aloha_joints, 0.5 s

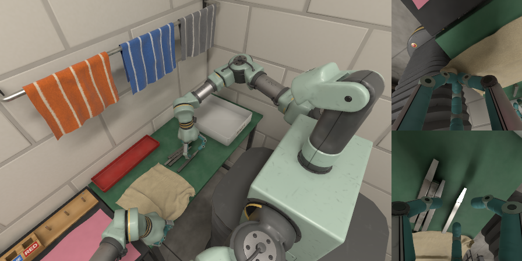R joints 96 23 -113 97 -102 83 52, 462 -91 859, -16 3 -99, -98 13 16, 57, tips 0 -36 138, 32 18 138, -32 18 138. L joints 98 69 -124 133 -108 59 43, 317 236 849, -5 -37 -93, 100 -2 -4, 0, tips 0 9 144, 5 -3 142, -5 -3 141. Torso joints 347. Base. Camera 49 362 1625, 45 -53 -72, -78 -62 -3
[1.714, 1.200, -2.160, 2.328, -1.891, 1.035, 0.750, 0.00, 0.000, 0.009, 0.144, 0.005, -0.003, 0.142, -0.005, -0.003, 0.141, 1.668, 0.410, -1.970, 1.692, -1.773, 1.453, 0.911, 0.40, 0.000, -0.036, 0.138, 0.032, 0.018, 0.138, -0.032, 0.018, 0.138, 0.347, 0.000, 0.000, 0.000]

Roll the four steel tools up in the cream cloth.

[1.714, 1.201, -2.160, 2.328, -1.891, 1.035, 0.749, 0.19, 0.000, -0.014, 0.127, -0.022, 0.012, 0.117, 0.021, 0.012, 0.117, 1.656, 0.494, -1.984, 1.589, -1.708, 1.491, 0.784, 0.40, 0.000, -0.037, 0.138, 0.032, 0.019, 0.138, -0.032, 0.018, 0.137, 0.347, 0.000, 0.000, 0.000]
